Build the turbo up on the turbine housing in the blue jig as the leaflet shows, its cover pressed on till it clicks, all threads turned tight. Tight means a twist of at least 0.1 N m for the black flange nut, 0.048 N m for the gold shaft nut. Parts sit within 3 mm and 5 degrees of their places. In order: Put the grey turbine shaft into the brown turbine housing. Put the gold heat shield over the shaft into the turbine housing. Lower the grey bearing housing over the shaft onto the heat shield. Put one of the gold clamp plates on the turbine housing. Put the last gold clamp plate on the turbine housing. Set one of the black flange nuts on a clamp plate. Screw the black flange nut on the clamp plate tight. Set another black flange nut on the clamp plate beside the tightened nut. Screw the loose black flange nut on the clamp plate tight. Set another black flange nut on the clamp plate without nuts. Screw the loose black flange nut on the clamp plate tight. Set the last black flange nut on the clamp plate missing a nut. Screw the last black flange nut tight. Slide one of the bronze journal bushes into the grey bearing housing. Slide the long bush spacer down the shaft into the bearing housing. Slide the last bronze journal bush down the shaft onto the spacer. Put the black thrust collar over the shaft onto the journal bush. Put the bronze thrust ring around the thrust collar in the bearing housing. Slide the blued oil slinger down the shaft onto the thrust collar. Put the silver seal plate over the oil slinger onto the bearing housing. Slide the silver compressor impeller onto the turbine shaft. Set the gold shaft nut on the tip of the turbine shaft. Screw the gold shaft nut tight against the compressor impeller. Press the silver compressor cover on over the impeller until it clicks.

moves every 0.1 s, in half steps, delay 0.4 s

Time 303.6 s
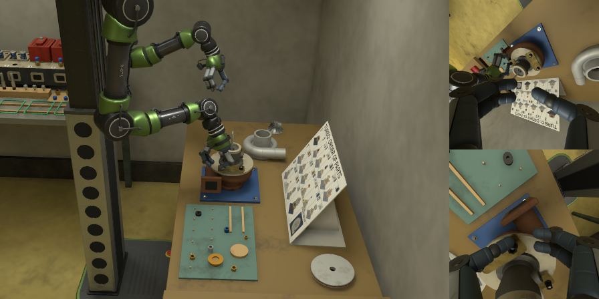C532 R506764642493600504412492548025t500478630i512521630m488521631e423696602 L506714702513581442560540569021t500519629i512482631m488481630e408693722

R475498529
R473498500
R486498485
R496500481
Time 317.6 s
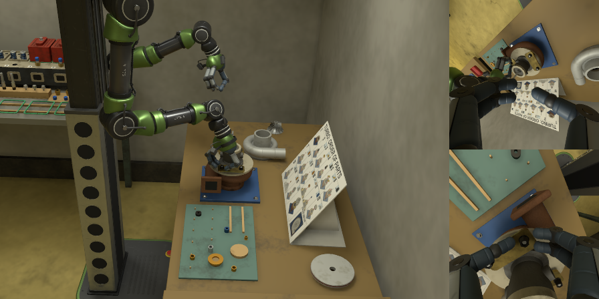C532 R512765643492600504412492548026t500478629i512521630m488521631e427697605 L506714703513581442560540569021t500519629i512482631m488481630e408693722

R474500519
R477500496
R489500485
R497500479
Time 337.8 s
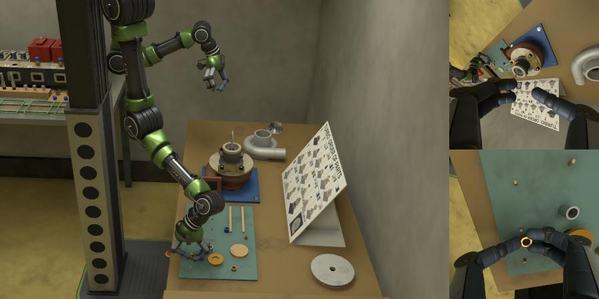C532 R490795553509600501600491500006t500488628i512512630m488511630e447697605 L506714703513581442560540569021t500519629i512482631m488481630e408693722

hold
hold
R499502501
hold
R500500500
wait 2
R499496501
R499490501
R498474504500498500500
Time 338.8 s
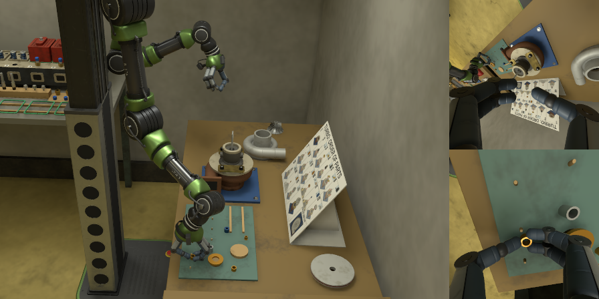C532 R490795553509600501600491500006t500488628i512512630m488511630e447697605 L506714703513581442560540569021t500519629i512482631m488481630e408693722

R501460510499492499500
R507444531499478499500
R513434559500460500500
R522428586500440500500
R529428604500426500500
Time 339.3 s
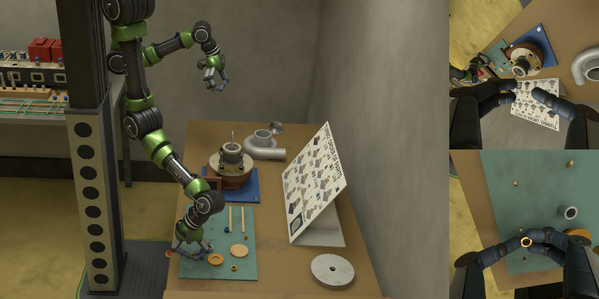C532 R490793553509600501600491501006t500488629i512512630m488511630e446697605 L506714703513581442560540569021t500519629i512482631m488481630e408693722

R531428616501418499500
R532428620501416499500
R532430620501414499500
R532430620501414499500
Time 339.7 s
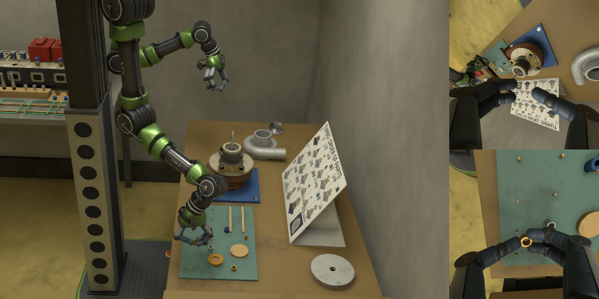C532 R492783561508600502597491521006t500488629i512512630m488511630e439698612 L506714703513581442560540569021t500519629i512482631m488481630e408693722

R532430620500414500500
R534430622503416500500
R534430622503416500500
R537430622503416500500
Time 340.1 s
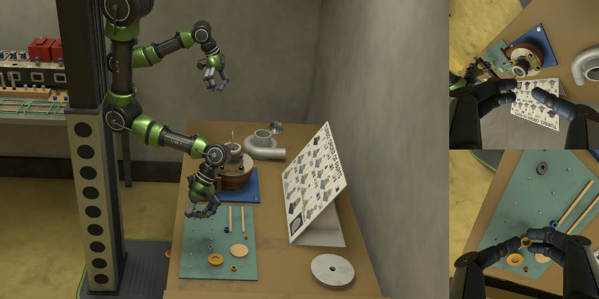C532 R498770582507600505576491564006t500488629i512512630m488511630e427697616 L506714703513581442560540569021t500519629i512482631m488481630e408693722

R535430620501414499500
R537430622501414499500
R535428620501414499500
R535428620503414500500
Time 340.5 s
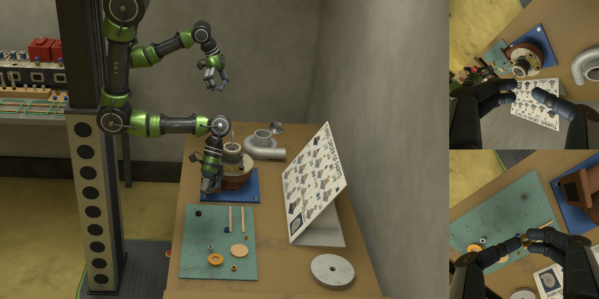C532 R504758602503600508535491593006t500488629i512512630m488511630e423697612 L506714703513581442560540569021t500519629i512482631m488481630e408693722

R534428622503416500500
R534430622503416500500
R534430622500416500500
R533434617500418500500
